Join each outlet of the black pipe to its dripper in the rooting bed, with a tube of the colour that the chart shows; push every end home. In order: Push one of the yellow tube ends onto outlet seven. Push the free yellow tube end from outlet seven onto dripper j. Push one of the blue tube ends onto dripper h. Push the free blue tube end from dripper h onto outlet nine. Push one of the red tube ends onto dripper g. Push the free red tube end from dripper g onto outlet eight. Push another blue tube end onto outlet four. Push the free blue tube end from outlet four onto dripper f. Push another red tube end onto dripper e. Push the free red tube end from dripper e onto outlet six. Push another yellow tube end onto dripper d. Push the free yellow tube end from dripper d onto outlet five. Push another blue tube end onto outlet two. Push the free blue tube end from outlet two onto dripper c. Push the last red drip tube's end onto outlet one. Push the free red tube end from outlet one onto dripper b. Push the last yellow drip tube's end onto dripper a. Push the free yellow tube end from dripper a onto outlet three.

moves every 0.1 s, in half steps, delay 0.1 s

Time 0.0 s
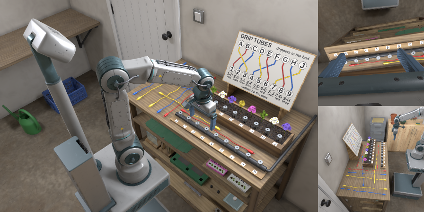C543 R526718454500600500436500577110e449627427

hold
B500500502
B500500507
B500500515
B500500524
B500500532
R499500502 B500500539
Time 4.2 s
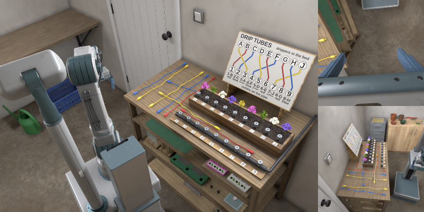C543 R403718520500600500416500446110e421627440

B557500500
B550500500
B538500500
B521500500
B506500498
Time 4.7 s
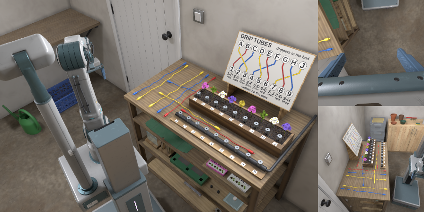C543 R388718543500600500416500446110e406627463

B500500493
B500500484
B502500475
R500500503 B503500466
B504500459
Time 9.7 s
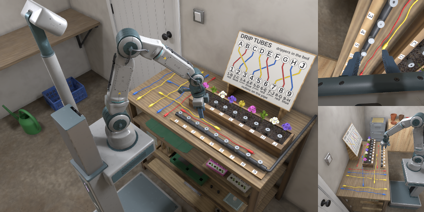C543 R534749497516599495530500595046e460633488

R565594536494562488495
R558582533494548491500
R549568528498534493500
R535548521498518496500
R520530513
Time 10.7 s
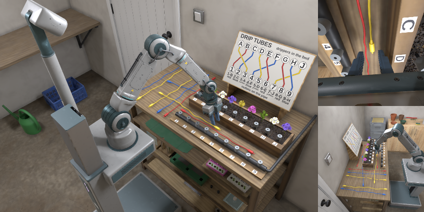C543 R552776507518596481572500569030e482654513

R508526496500500500488
R512540494
R511544496
R505538496
R503528500
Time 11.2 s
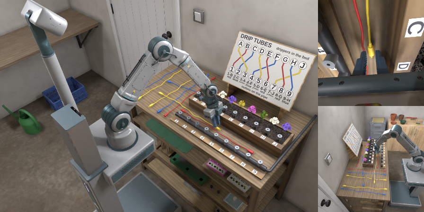C543 R554783506518596480572500569018e487659514

R500514500
hold
hold
R500502500500502500482
hold
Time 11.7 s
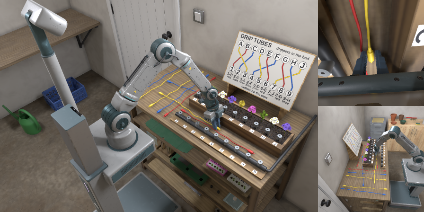C543 R554786506518596480572500569017e489661515

R500502500500500500500
hold
hold
hold
hold
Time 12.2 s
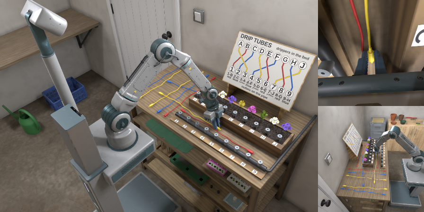C543 R554786506518596480573500569013e489661515

hold
R500486500
R498466499503502502500
R495430496513508510500
R490402490525516521500
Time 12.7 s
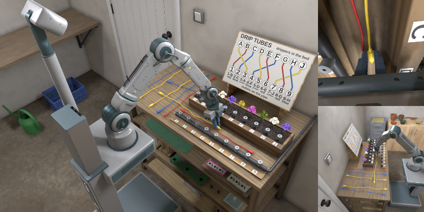C543 R554783506518597481573500569013e487659514

R488384486539524531500
R485378484548530536500
R484376481554532538500
R486378475557532534500
R498390456559532531500
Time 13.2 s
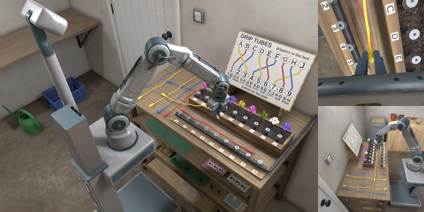C543 R550753502490598517587500550013e483646486

R510410436561532528500
R529456414562530524500
R542504402563530519500
R551544401564532518500
R552562406565532513500
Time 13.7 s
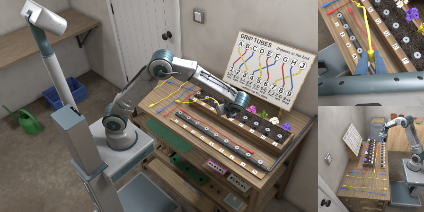C543 R555739486482576562596500527013e491651467

R548570411563532509500
R546570417559530504500
R538568431548524503500
R528564449534518501500
R517550473520510500500
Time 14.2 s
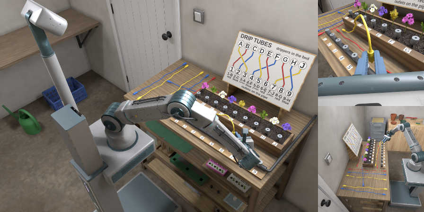C543 R567755464497535594600500503013e505681439

R506534489
R501518498500502500500
hold
hold
hold
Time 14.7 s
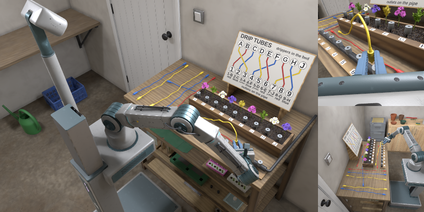C543 R569763460502527596600500498013e507691433

hold
hold
R507508500503500500500
R514516501504500501500
R513526500504500501500
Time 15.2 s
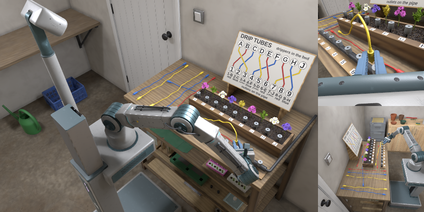C543 R570763461502526596600500498013e507692433

R508526499
R503526500
R502526501498500499500
R500528500496500499500
R502530501
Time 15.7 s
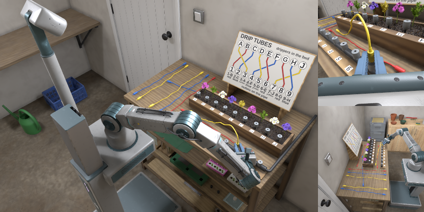C543 R572769460502524597600500498013e509699432

R502522501
R500522503493502502500
hold
hold
R500510500
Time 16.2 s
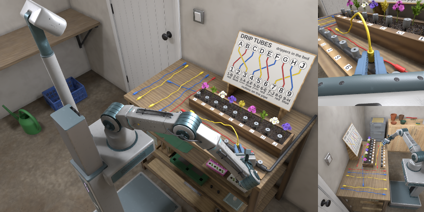C543 R572770460502523597600499498013e509700432

R500498500
R500496500
hold
hold
hold
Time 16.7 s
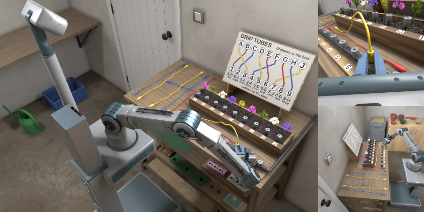C543 R572770460502527596600500497013e509698433

hold
hold
hold
R500496500501500498517
hold
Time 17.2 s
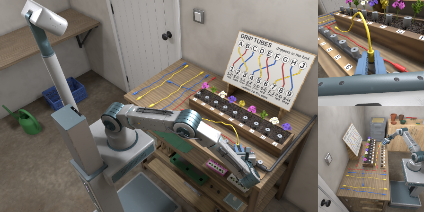C543 R572770460502527596600500498013e509698433

hold
hold
R499498494
R499490482
R489478467492492497500
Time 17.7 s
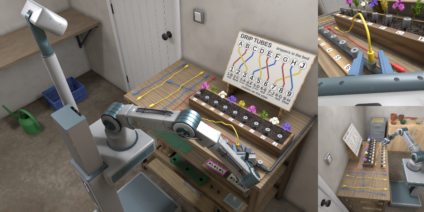C543 R572769460502526596600500498030e509698432

R470464463480482490500
R451454472466470482500
R438454486459462475500
R435458497455458467500
R432460502456458462500
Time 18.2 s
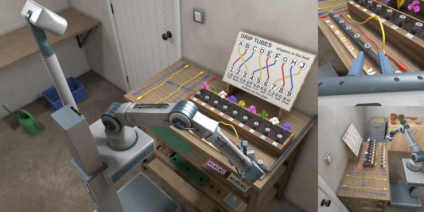C543 R562759453488549586597487520030e504678439

R429458505458458459500
R427458508462456457500
R428458517464456454497
R429458529470454453500
R434458546476452452500
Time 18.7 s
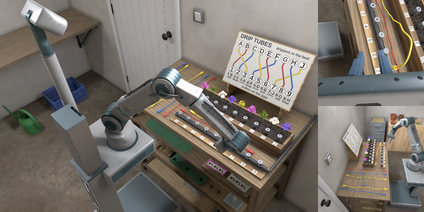C543 R546750455486577562577469556027e490654451

R444464563481450451500
R457470575486448452500
R470478587490446456500
R486484594492444460500
R496490596495440464500
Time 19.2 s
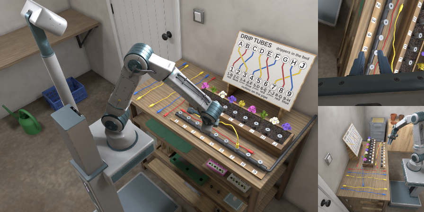C543 R533742471499589545528457586027e467636464

R501492593498438466500
R501496590500436470500
R501500586500436473497
R500506584499434474500
R498514580499434474500
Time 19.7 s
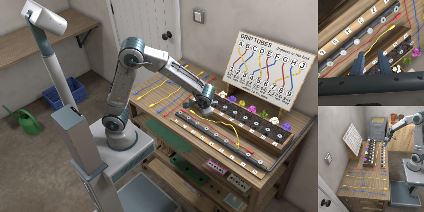C543 R532741494501590543467459585024e462633470

R495522574499434474500
R493528567499434477500
R494534562499432477500
R493540557501432476500
R491544553503434475500
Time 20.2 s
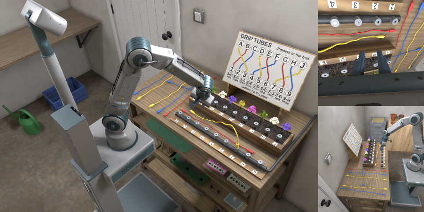C543 R531746513495591542418473550024e468636473

R487544548505434476500
R488546543507434478500
R490548540508434476500
R490548540509434477500
R489548539511434478500
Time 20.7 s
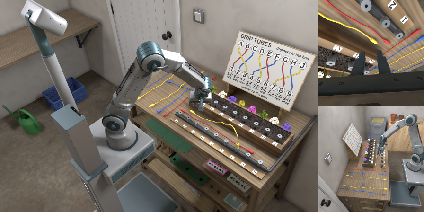C543 R528758525490590541401492494024e479642472

R488548540513436480500
R489550542513442482500
R489548542512452487500
R491542536512466491500
R493530527506484495500
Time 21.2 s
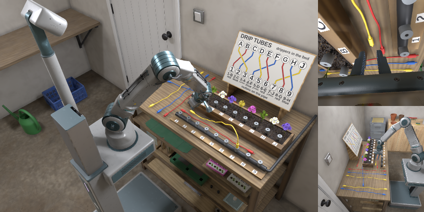C543 R525771535482588543418511444024e493653470

R495520516
R497508508500500500500
hold
R501500498500500500500
hold
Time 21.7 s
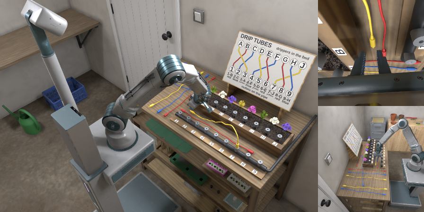C543 R524775539480587545422514438024e497657471

R499506502
R497518500500498500500
R494532501
R496542502500498500500
R498542503500498500500
